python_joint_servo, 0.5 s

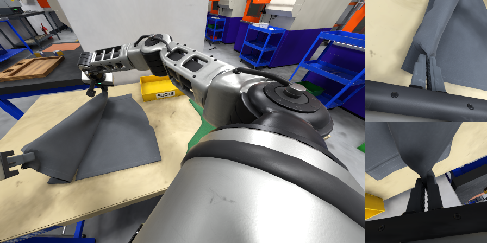R joints 93 26 -111 46 -107 51 -102, 724 -321 96, 59 -26 -77, 63 74 24, 7. L joints 88 39 -87 119 -121 58 47, 475 20 155, 53 -46 -71, -66 -75 0, 4. Torso joints 349. Base. Head -57 46. Camera 84 -68 423, 38 -59 -72, -84 -54 0
right.servo_j([1.628, 0.450, -1.942, 0.799, -1.865, 0.888, -1.780])
right.gripper.move(0.007)
left.servo_j([1.533, 0.688, -1.521, 2.074, -2.118, 1.018, 0.817])
left.gripper.move(0.004)
torso.move(0.349)
base.move(0.000, 0.000, 0.000)
head.move(-0.998, 0.800)

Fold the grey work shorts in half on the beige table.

right.servo_j([1.619, 0.411, -1.933, 0.757, -1.855, 0.891, -1.796])
left.servo_j([1.530, 0.714, -1.519, 2.094, -2.121, 1.022, 0.822])
left.gripper.move(0.001)
base.move(0.000, 0.000, -0.005)
